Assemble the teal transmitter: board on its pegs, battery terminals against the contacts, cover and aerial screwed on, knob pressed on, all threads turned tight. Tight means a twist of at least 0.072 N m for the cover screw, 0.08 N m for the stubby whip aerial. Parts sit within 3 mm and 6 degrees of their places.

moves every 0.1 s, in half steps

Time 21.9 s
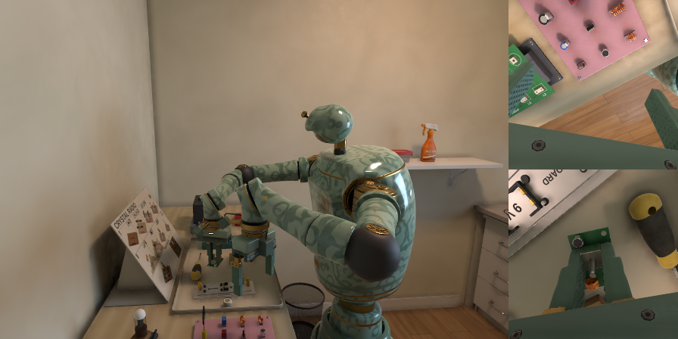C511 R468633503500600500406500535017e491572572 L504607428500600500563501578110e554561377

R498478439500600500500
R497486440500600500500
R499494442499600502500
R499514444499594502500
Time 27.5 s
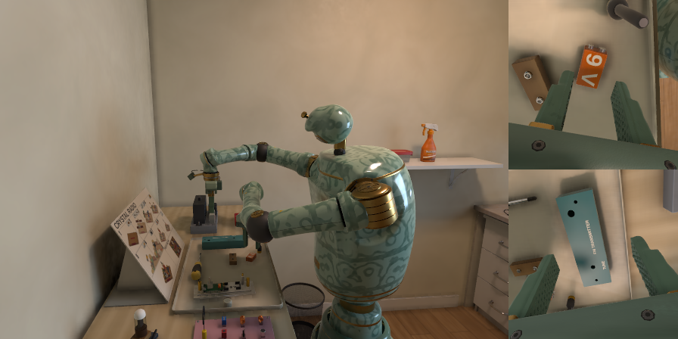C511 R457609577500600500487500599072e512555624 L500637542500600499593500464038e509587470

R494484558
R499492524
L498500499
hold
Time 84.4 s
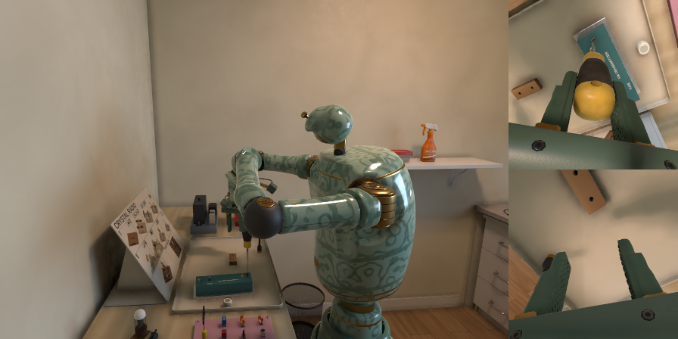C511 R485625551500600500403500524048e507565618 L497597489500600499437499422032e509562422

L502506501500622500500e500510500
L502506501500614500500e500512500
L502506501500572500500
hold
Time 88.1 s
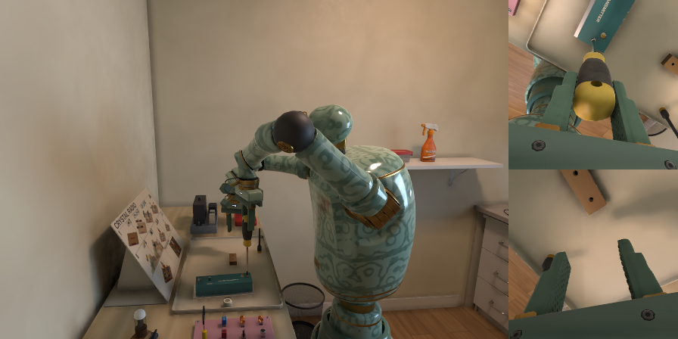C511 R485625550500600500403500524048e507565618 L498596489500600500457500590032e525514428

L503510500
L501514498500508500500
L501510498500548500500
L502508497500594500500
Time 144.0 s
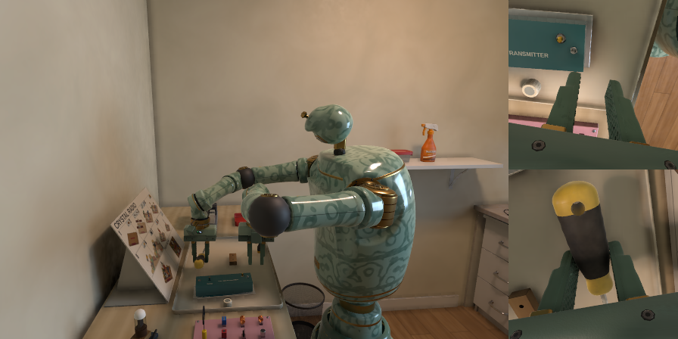C511 R454639516500600492400499495031e492576581 L504624485499600500600501500026e512558415

R473558510517492500500
R488540503
R497524500
R500508500500500500500
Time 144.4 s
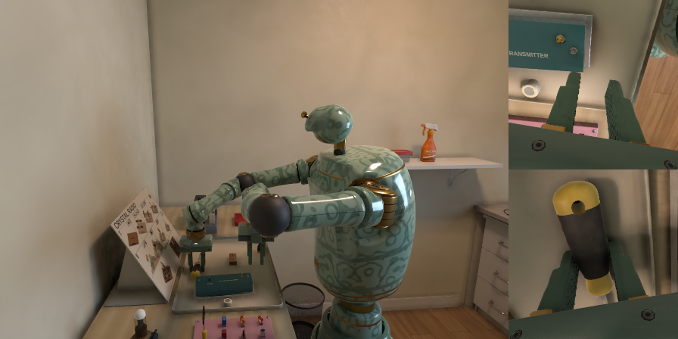C511 R451649517500600500400500492031e492581574 L504624485499600500600501500026e512558415

hold
hold
R502500501500500500515 L502496531
L503494562
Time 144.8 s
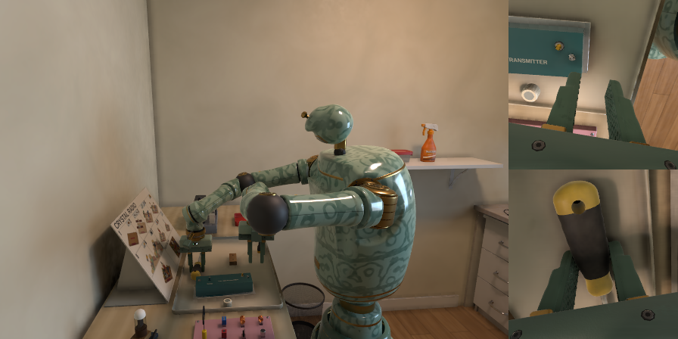C511 R451649517501600500400501491044e492581574 L504624490499600500600501500026e511558417

L506492586
R502496501 L507490598
R501476498 L508488603
R500454503 L507488605
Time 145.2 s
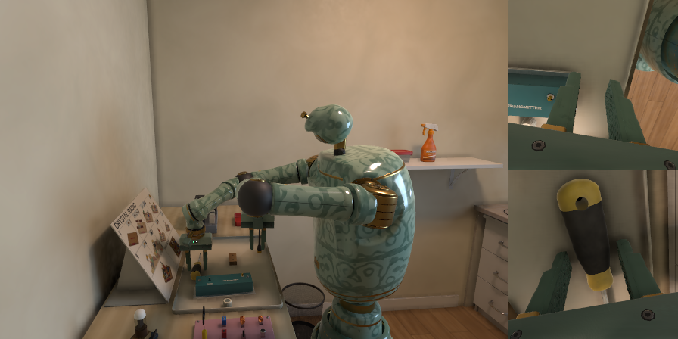C511 R451646517501600500400501492046e492580574 L505622511499600499600501500026e505555437

R502434521 L506488606
R503426542500500500494 L506488606
R504436568 L507488605
R506452586 L507490605
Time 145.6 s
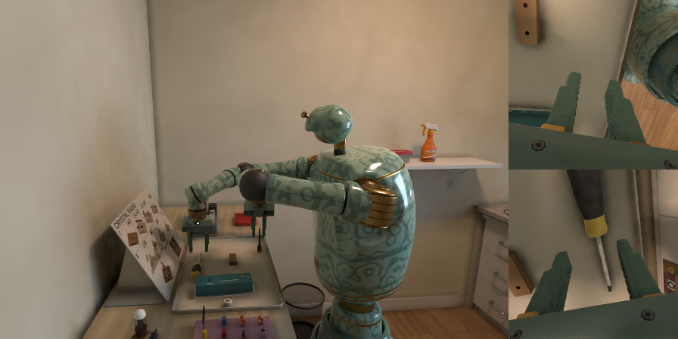C511 R451632528500600500400500492046e492572584 L507620533500600499600500500026e504553460

R507462595 L507490605
R507462598 L505492601
R508462596 L506498579500502500500e524524572
R506464589 L503502542e510572537
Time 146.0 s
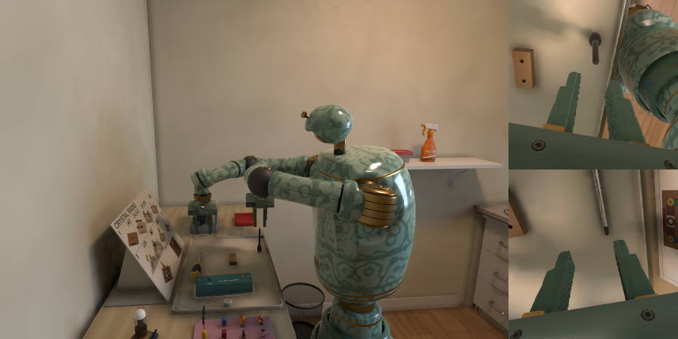C511 R453624549500600500400500491040e497568602 L508619552500600499600500499026e509556480

R504478555 L499502514502500501500e500570507
R501492518
hold
hold
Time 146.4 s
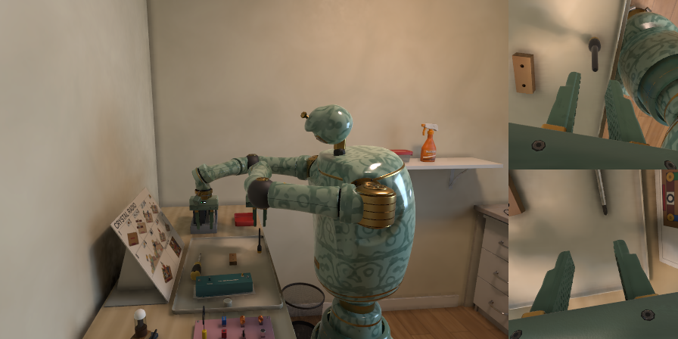C511 R453622553500600500400500491040e500566608 L507619553499600499600501500026e509565481

L501498498
L500498493 B500498500
L501500488 B500495500
L502500484 B500491500
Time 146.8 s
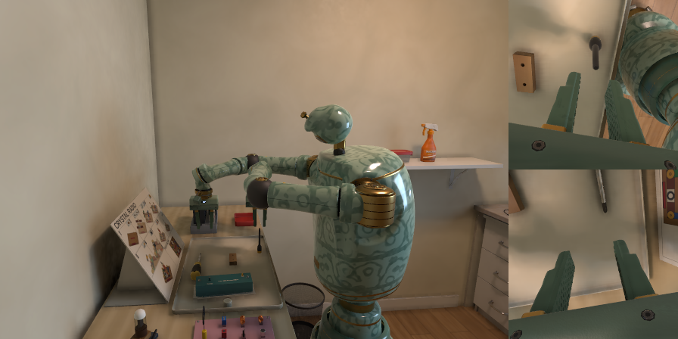C511 R453622555501600500400501491040e500566608 L507619553499600500600501500026e509564481

L503500480 B500488500
L504500478 B500488500
L504500478 B500489500
L503498480 B500491500
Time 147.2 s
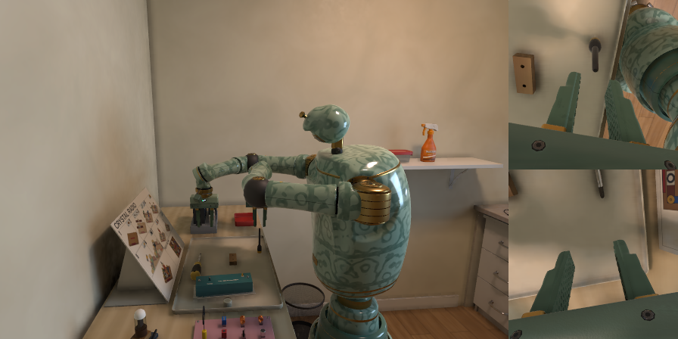C511 R452622560501600500400501492040e499566613 L507619553499600500600501500026e506564481

L502498487 B500494500
hold
hold
R502496501 L502502501
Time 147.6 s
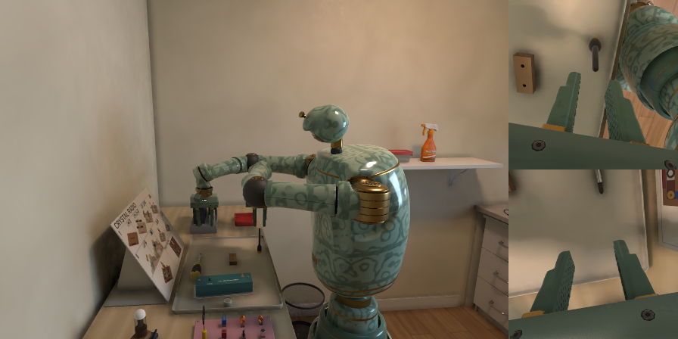C511 R452622561501600500400501492040e499566615 L507619553499600499600501500026e506564481

R504488525 L501520508
R506476549 L502544517
R508466573 L502568514
R510460587 L501584506
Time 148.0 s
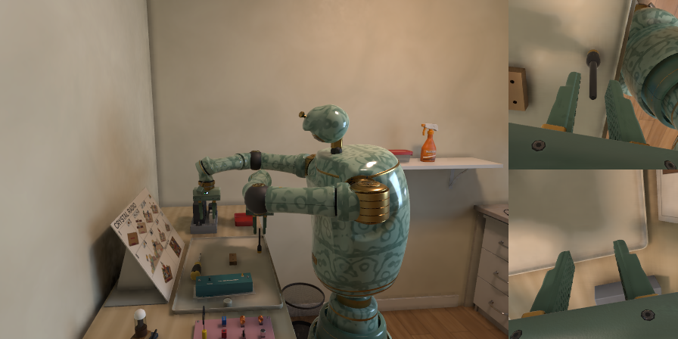C511 R453618570500600500400500492040e503564622 L507628555499600499600501500026e507570484

R510456590 L500574500
R512456588 L501552498502500501492
R508462576 L501526498
R506472559 L503506500500500500492
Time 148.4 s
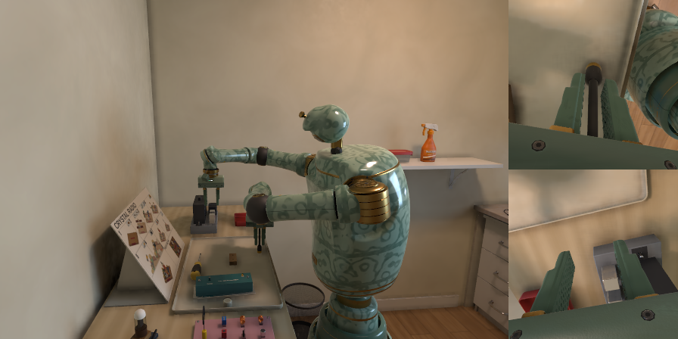C511 R455608590500600500400500491040e512561632 L507641555499600500600501500009e508578484

R503484532
L500498500500500500497
hold
R501500498
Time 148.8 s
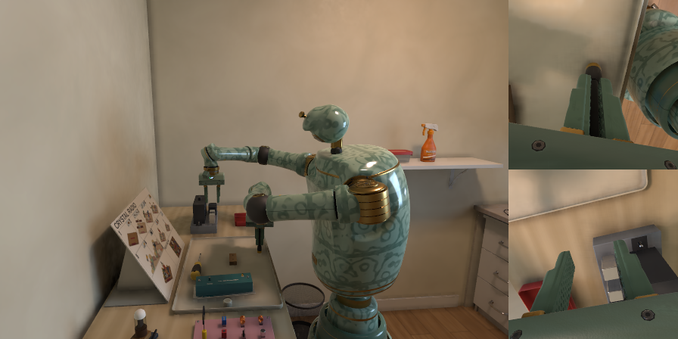C511 R456607593501600500400501491040e514560634 L507640555499600499600501499007e508578484

L500498500500500500497
hold
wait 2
L500480490500490500500
L496462475500474500500
